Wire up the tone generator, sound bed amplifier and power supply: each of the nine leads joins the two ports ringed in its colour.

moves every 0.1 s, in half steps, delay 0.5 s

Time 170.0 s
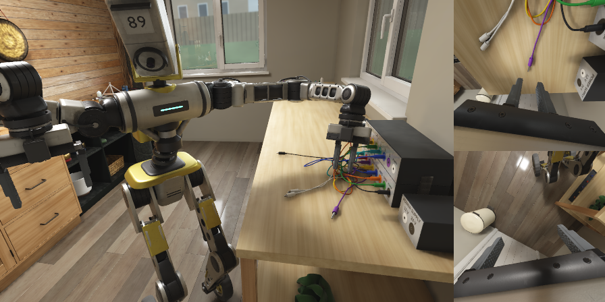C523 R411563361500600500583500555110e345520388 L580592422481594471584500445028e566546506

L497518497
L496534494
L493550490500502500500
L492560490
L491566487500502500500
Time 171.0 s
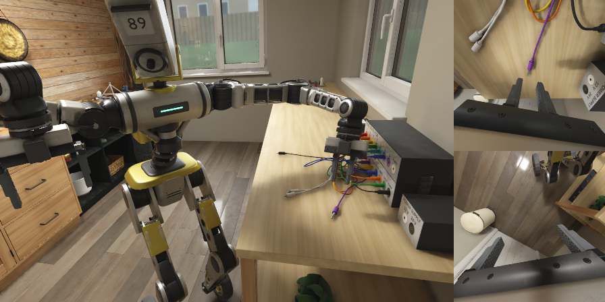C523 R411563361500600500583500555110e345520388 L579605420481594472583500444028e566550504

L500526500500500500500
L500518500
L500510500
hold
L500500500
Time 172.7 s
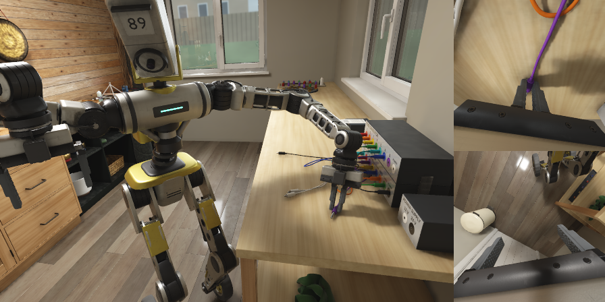C523 R411563361500600500583500555110e345520388 L577623418481594472582500443012e566555500

L504418506500496500500
L507424508500488500500
L516436514500472500500
L525448518500456500500
L531462523501440503500
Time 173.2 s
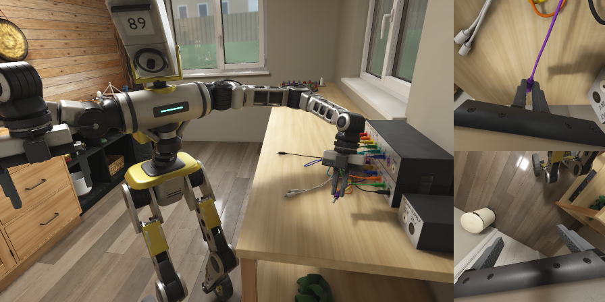C523 R411563361500600500583500555110e345520388 L577606418481594472582499443012e566550503

L537470530502426501500
L538478533500420500500
L538482533500418500500
L540486534500418500500
L540488534500418500500
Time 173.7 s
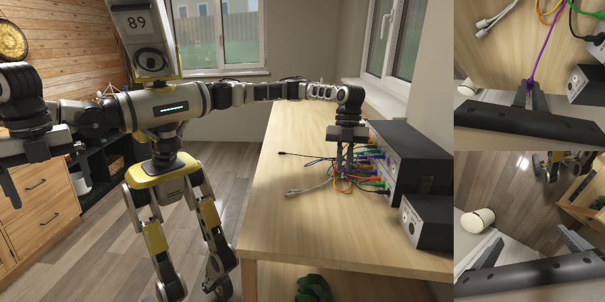C523 R411563361500600500583500555110e345520388 L583590423491594467596500472012e565545509

L540492538500416500500
L538494537500418500500
L538498537500420500500
L536502536500422500500e503494495
Re500496500 L535508529499436502500e502494490
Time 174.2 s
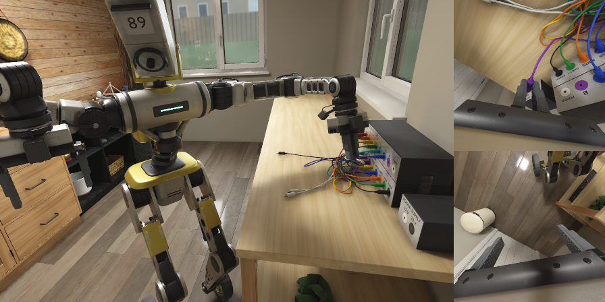C523 R411563361500600500583500555110e345520388 L593585432516594470588500547012e564544517

L533510520500452500500e504500486
L524510511500470500500e505504489
L516506503500486500500e503502493
Le502500496
hold
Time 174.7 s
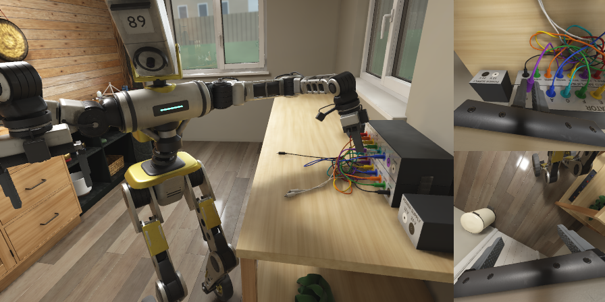C523 R411563361500600500583500555110e345519388 L603584441531594486540500591012e564543517

hold
L507520499500500500500
L512538499
L514546498500498500500
L515542496
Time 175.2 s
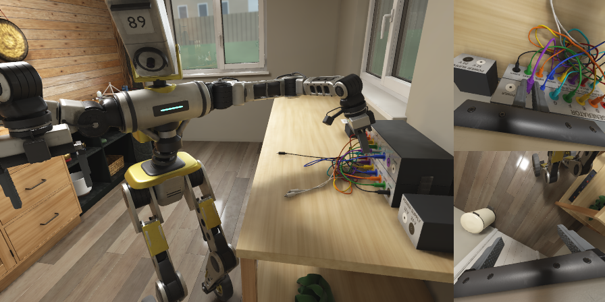C523 R411563361500600500583500555110e345519388 L607586443533594493522500598012e564543514

L517526497
L520510496
L520502496
L518500495
L512498499
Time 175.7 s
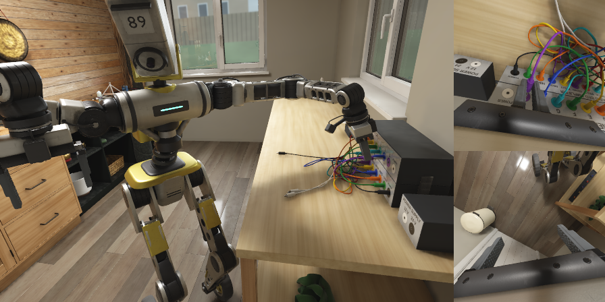C523 R411563361500600500583500555110e345519388 L610594442533594493521500598012e564545513

hold
hold
L518500495
L536500493
L539500492
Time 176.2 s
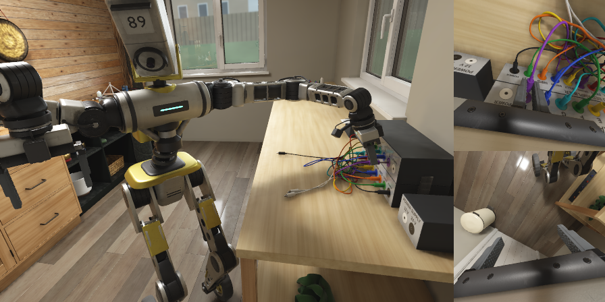C523 R411563361500600500583500555110e345519388 L615597441533594493521500598012e565546511

L537500491
L534500494
hold
L509502500
L500502500
